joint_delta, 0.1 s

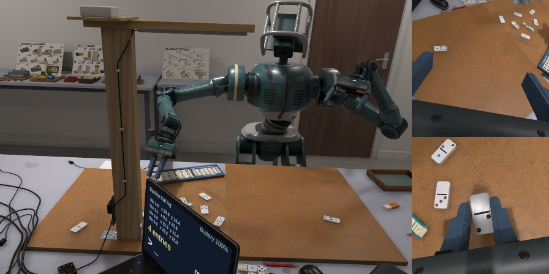R joints 13 77 -19 102 -131 56 46, 503 -516 76, 60 -23 -77, -36 -93 0, 24. L joints 49 48 -3 143 -96 95 29, 370 167 334, 62 -57 -55, -66 -75 4, 110. Torso joints 306. Base. Camera 1583 -302 646, -93 -2 -36, -4 100 3

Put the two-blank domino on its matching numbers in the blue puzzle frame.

R517470497530423594616497 B500500500
